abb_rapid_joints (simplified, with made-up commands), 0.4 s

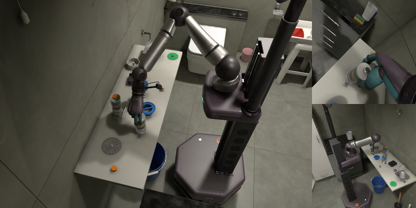R joints 40 69 64 105 141 -33 124, 470 160 948, -1 0 -100, 4 100 0, 50, tips 15 13 124, 24 77 126, 7 78 125, -10 43 56, -22 42 51. Torso joints 784. Base. Camera 285 961 2070, 8 -63 -77, -99 -12 0
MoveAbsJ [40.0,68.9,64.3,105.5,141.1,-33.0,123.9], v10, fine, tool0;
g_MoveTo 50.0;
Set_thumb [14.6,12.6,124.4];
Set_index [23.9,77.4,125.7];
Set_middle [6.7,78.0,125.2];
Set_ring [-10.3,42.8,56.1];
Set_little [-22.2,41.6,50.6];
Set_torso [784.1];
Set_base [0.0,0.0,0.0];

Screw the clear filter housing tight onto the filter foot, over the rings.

MoveAbsJ [40.0,68.9,64.3,105.7,140.9,-32.8,123.7], v10, fine, tool0;
g_MoveTo 57.8;
Set_thumb [14.5,7.4,124.4];
Set_index [23.8,81.8,125.6];
Set_middle [6.7,82.4,125.3];
Set_ring [-10.6,42.3,55.8];
Set_little [-21.9,41.7,50.4];
Set_base [0.0,0.1,0.0];
